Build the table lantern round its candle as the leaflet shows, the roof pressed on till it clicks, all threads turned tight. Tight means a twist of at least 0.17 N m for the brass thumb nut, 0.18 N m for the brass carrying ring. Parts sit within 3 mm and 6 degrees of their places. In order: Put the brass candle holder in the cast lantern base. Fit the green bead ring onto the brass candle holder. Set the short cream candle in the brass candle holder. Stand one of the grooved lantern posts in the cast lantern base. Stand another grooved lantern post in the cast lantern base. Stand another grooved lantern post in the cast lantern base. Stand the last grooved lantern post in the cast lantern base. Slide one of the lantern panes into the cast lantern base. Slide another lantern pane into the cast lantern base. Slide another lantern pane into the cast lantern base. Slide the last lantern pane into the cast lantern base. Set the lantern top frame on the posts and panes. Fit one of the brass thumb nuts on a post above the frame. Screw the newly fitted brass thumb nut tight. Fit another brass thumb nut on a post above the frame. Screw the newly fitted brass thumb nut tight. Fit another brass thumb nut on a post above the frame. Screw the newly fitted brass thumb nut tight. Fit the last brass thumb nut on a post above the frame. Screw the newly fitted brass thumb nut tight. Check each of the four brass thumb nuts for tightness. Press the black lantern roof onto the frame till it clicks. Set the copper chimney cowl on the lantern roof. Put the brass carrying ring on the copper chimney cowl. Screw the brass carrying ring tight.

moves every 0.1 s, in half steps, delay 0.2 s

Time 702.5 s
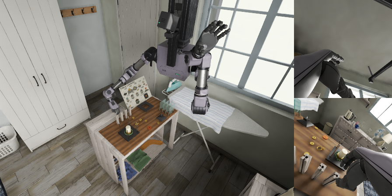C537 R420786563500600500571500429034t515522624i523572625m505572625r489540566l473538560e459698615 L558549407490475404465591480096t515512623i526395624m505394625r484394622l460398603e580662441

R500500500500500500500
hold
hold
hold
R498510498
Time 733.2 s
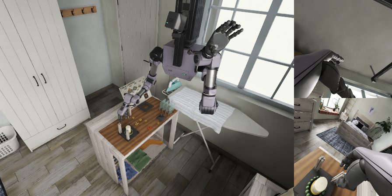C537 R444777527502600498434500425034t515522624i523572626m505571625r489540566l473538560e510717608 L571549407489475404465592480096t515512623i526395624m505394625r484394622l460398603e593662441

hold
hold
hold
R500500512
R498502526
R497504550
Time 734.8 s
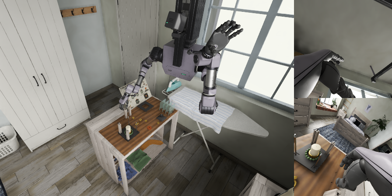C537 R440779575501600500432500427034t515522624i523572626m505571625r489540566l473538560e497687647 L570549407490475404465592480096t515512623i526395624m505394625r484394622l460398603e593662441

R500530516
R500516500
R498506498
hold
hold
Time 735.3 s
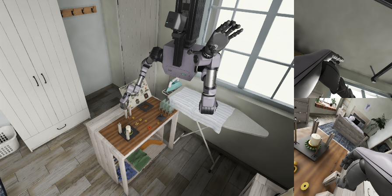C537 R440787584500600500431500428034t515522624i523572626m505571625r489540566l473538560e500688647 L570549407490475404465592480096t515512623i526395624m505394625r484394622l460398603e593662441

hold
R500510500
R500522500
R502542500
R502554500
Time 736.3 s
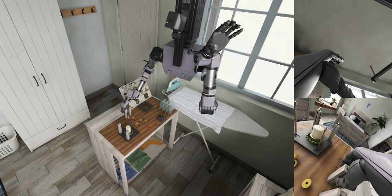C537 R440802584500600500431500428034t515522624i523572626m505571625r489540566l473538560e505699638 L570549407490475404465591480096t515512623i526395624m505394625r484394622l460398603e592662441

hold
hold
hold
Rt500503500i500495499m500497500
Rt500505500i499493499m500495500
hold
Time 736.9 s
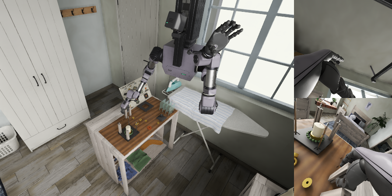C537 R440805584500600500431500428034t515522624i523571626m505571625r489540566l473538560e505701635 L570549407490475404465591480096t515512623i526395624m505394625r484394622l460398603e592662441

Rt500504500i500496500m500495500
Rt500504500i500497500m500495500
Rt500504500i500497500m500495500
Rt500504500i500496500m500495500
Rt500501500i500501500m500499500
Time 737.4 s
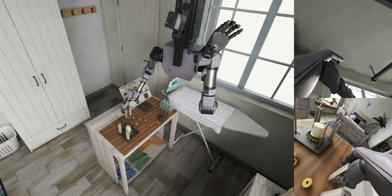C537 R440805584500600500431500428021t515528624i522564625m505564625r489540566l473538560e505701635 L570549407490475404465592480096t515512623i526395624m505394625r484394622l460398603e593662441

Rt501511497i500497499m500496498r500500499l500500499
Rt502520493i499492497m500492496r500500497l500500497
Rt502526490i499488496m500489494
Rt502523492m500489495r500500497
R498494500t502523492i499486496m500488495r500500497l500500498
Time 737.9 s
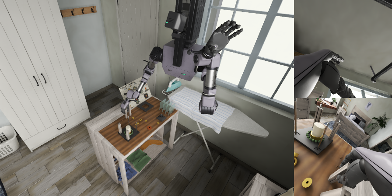C537 R440805584500600500431500428017t515531624i522563625m505562625r489540564l473538558e505701635 L570549407490475404465592480096t515512623i526395624m505394625r484394622l460398603e593662441

R498482500l500500498
R500462500r500500497l500500498
R500440500r500501497l500500498
R506420488500490500500
R519406466500472498500t503524491r500501497l500501498
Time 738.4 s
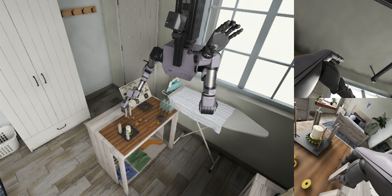C537 R440799584500600500431500428016t514531624i522562625m505562625r489540560l473538555e505699638 L570549407490475404465592480096t515512623i526395624m505394625r484394622l460398603e593662441

R533410441500452498500
R547428421500436498500
R556440405500424498500r500501499l500501498
R560444397498416498500
R560446399498416498500
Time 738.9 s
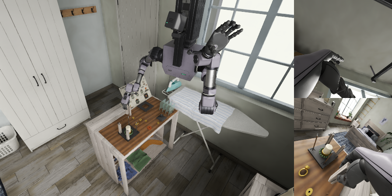C537 R448778571500600501463501407016t515531624i522562625m505562625r488542556l473539552e494684649 L570549407490475404465591480096t515512623i526395624m505394625r484394622l460398603e592662441

R560448401500418498500
R560448399500418496500
R560446395498416496500
R554458405498422496500
R549480417500432498500
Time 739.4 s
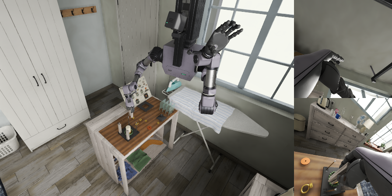C537 R464764545500600501536501407016t515531624i522562625m505562625r488543556l472539551e486691639 L570549407490475404465591480096t515512623i526395624m505394625r484394622l460398603e592662441

R537502437500450498500
R519518466500474498500
R506520490500490498500
R502512498
hold
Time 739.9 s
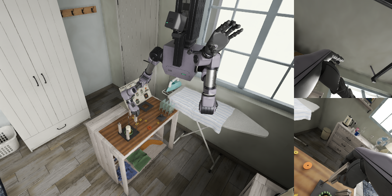C537 R473763529500600501572500431016t515531624i522562625m505562625r488543556l472539551e496712612 L570549407490475404465591480096t515512623i526395624m505394625r484394622l460398603e592662441

R500500498
hold
Rt504523492i499487495l500501500
hold
hold
R500504500500494496500
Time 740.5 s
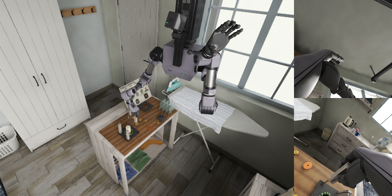C537 R473763529500600500572500431016t515531624i522562625m505561625r488543556l472540551e497713611 L570549407490475404465592480096t515512623i526395624m505394625r484394622l460398603e593662441

R502508498500488494500
R500512498500490496500
R502514500502494496500
R502516502
R500516500
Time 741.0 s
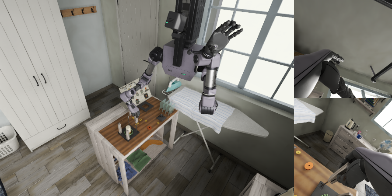C537 R473765529503600501576498436016t515531624i522562625m505561625r488543556l472540551e496714608 L570549407490475404465591480096t515512623i526395624m505394625r484394622l460398603e592662441

R500516500
R498512500
R500508500
hold
hold
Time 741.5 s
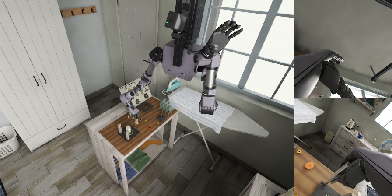C537 R473769529504600501577497436016t515531624i522562625m505561625r488543556l472540551e497715606 L570549407490475404465591480096t515512623i526395624m505394625r484394622l460398603e592662441

R500500502
R500494500
hold
hold
R500504500
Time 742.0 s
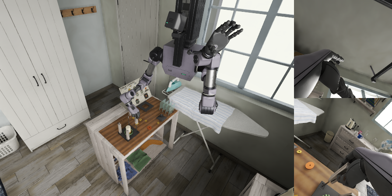C537 R474768529504600501577498436016t516530624i522562625m505561625r488543556l472540551e497715606 L570549407490475404465592480096t515512623i526395624m505394625r484394622l460398603e593662441

R500510500
R500508500
R500506502
hold
hold
R500500502t502524491m500490496
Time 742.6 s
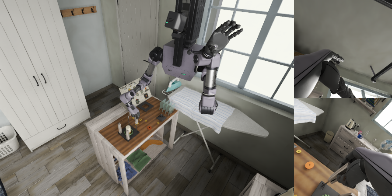C537 R473769529504600501577497436016t516530624i522562625m505561625r488543556l472540551e497715606 L570549407490475404465591480096t515512623i526395624m505394625r484394622l460398603e593662441

R500494502
hold
hold
R498506500
R498510500
R500508500
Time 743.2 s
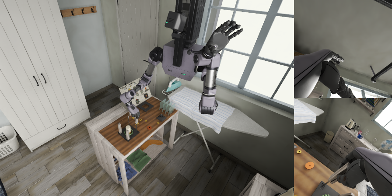C537 R473768529504600501577498436016t515531624i522562625m505561625r488543556l472540551e497714606 L570549407490475404465592480096t515512623i526395624m505394625r484394622l460398603e592662441

hold
hold
R502502502
R502498502
R500494502
R500490500
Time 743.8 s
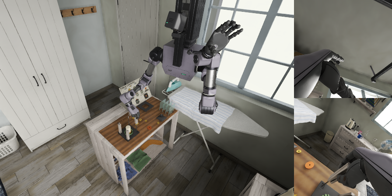C537 R473768529504600501577497436016t515531624i522562625m505561625r488543556l472540551e497715606 L570549407490475404465591480096t515512623i526395624m505394625r484394622l460398603e592662441

hold
R500498500
hold
hold
hold
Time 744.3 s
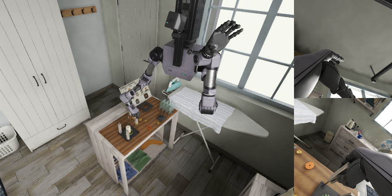C537 R473767529504600501577498436016t515531624i522562625m505561625r488543556l472540551e496714607 L570549407490475404465591480096t515512623i526395624m505394625r484394622l460398603e592662441

R502502500498500504500
R504504500498500506500
R504504500498500504500
R500504500
R500508500
R502510500
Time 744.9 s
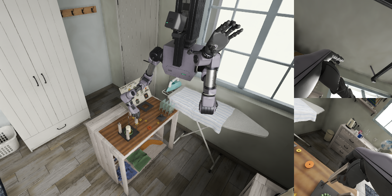C537 R474768529501600500577499436016t515531624i522562625m505561625r488543556l472540551e498715607 L570549407490475404465592480096t515512623i526395624m505394625r484394622l460398603e593662441

hold
R500506502
hold
hold
hold
R502500502
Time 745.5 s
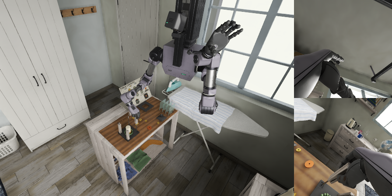C537 R473769529501600500577499436016t515531624i522562625m505561625r488543556l472540551e498715607 L570549407490475404465591480096t515512623i526395624m505394625r484394622l460398603e593662441

R502494502
hold
R500498498
R500506498
R500510500
hold
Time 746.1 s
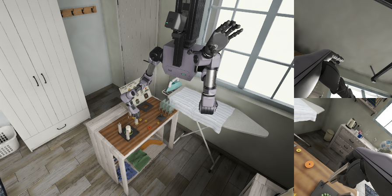C537 R474768529501600500577499436016t515531624i522562625m505561625r488543556l472540551e498715607 L570549407490475404465592480096t515512623i526395624m505394625r484394622l460398603e592662441

R500502500
hold
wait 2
R500510500
R500522500
R500534500
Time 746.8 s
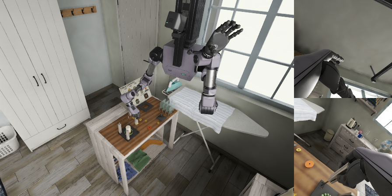C537 R474769529501600500577499436016t515531624i522562625m505561625r488543556l472540551e499715607 L570549407490475404465591480096t515512623i526395624m505394625r484394622l460398603e592662441

R498542500498500502500
R500554500
R500564500
R500568500
R500570500
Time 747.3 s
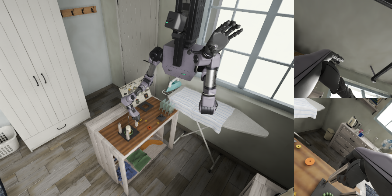C537 R474779529501600499577499436016t515531624i522562625m505561625r488543556l472540551e502716603 L570549407490475404465592480096t515512623i526395624m505394625r484394622l460398603e592662441

R500568500t504523492i499487495m500489495
R500558500
R500542500
R500528500
R500518500
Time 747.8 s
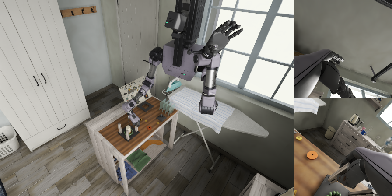C537 R473797529501600499577499436016t515531624i522562625m505561625r488543556l472540551e503719595 L570549407490475404465591480096t515512623i526395624m505394625r484394622l460398603e592662441

R498514500
R500508500
hold
hold
R498502500502506502500t502518494i499490497m500492497
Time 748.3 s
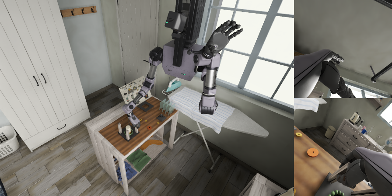C537 R474802528501600499577499436016t516530624i522562625m505561625r488543556l472540551e503719593 L570549407490475404465592480096t515512623i526395624m505394625r484394622l460398603e592662441

R496498498502510502500t500506498i500497499m500497499
R494498498t500499500i500501500m500501500
R494500502
R496500500t500499500
R502500498t500499500i500500499m500500499
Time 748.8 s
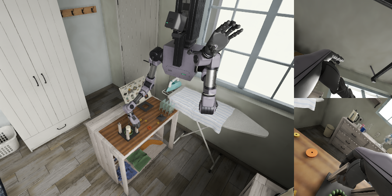C537 R473801528500600500574500433019t516529624i522564625m505562625r488543556l472540551e504719594 L570549407490475404465592480096t515512623i526395624m505394625r484394622l460398603e593662441

R504500496t500498500i500501500m500501500
R506500498i500501500m500501500
R502500500
R500500504i500499500
R496500506
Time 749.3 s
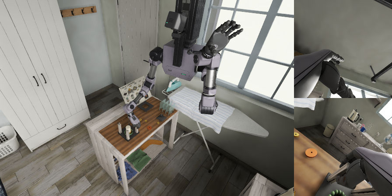C537 R474802528500600500574500433023t516527624i522565625m505564625r488543556l472540551e504719594 L570549407490475404465591480096t515512623i526395624m505394625r484394622l460398603e592662441

R496500506m500502500r500499504l500499503
R500500504t499500500i500501500r500499505l500499504
R504500500r500499505l500499504
Rl500499502
Rr500499502l500499502
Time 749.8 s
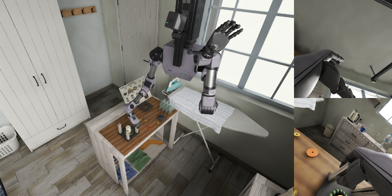C537 R473801529500600500574500433024t516527624i522565625m505566625r488541560l472539554e504719594 L570549407490475404465591480096t515512623i526395624m505394625r484394622l460398603e592662441

Rr500499503l500499503
Rr500499503l500499503
Rt500501500r500500503l500499503
Rr500500502
Rt500498500i500503500m500503500
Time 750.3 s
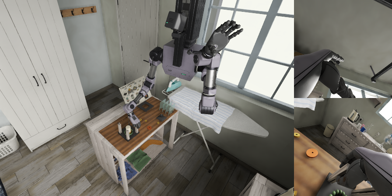C537 R474801529500600500574500433024t515527624i522566625m505566625r489540564l473538558e504719594 L570549407490475404465591480096t515512623i526395624m505394625r484394622l460398603e592662441

Rt500495500i501506500m500506500
hold
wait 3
R500498500
R500486500
R500472500
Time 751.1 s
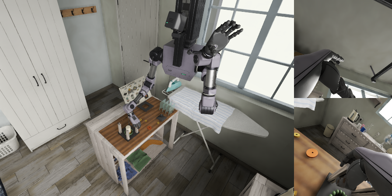C537 R474802529500600500574500433034t515523624i523572625m505572625r489540566l473537559e504719594 L570549407490475404465591480096t515512623i526395624m505394625r484394622l460398603e592662441

R500452500
R500432502500502500500
R498408506500508500500
R494394514500518500500
R487408532500542500500
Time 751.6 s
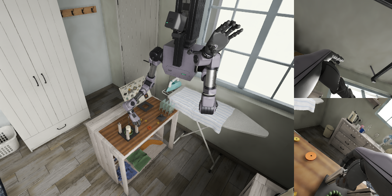C537 R474792529499600500574500432034t515523624i523572625m505572625r489540566l473537559e505718600 L570549407490475404465592480096t515512623i526395624m505394625r484394622l460398603e593662441

R483434550500566498500
R483464558498578498500
R481486556498580498500
R481496558498584500500
R479500560498584500500
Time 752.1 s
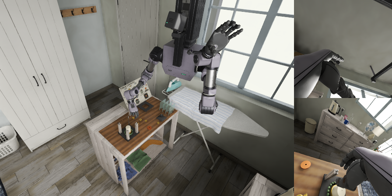C537 R470771538499600501539501408034t515523624i523572625m505572625r489540566l473537559e501707626 L570549407489475404465592480096t515512623i526395624m505394625r484394622l460398603e593662441

R479502560498582502500
R477502558500580502500
R479502560500582502500
R479502560500582502500
R481502560500584502500
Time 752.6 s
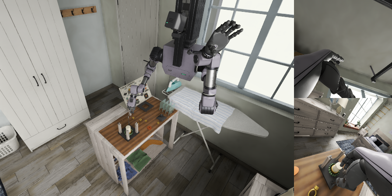C537 R465771554501600500466500406034t515522624i523572625m505572625r489540566l473537559e511696642 L570549407489475404465592480096t515512623i526395624m505394625r484394622l460398603e593662441

R479502558500582502500
R479502560500582502500
R477502562500582502500
R479502560502582502500
R479504560502582502500
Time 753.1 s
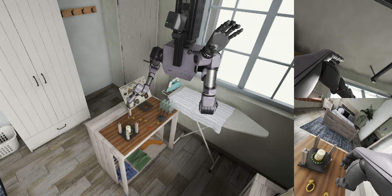C537 R459771569501600499412500453034t515522624i523572625m505572625r489540566l473537559e522693645 L570549407490475404465592480096t515512623i526395624m505394625r484394622l460398603e593662441

R479504560502582500500
R477506562502584500500
R477518560502584500500
R479536556502578500500
R483558546502562500500
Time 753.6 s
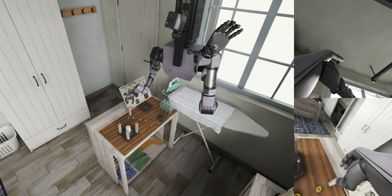C537 R454771585500600499403500526034t515523624i523572625m505572625r489540566l473537559e522696643 L570549407490475404465592480096t515512623i526395624m505394625r484394622l460398603e593662441

R489570532502544500500
R496560516502524500500
R498540506
R498518502
R500506500
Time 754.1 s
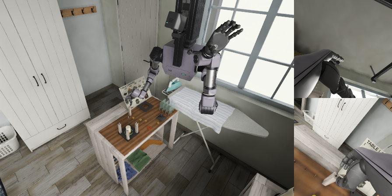C537 R450785595500600499427501568034t515522624i523572625m505572625r489540566l473537559e518703634 L570549407490475404465592480096t515512623i526395624m505394625r484394622l460398603e592662441

hold
hold
R502510500500502500500
R502524500
R502542500502502500500
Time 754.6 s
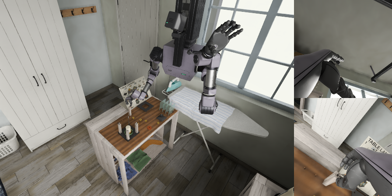C537 R450787595500600500427500569034t515522624i523572625m505572625r489540566l473537559e519705633 L570549407490475404465591480096t515512623i526395624m505394625r484394622l460398603e592662441

R500556500
R500560498
R500556500
R502540502
R500526502
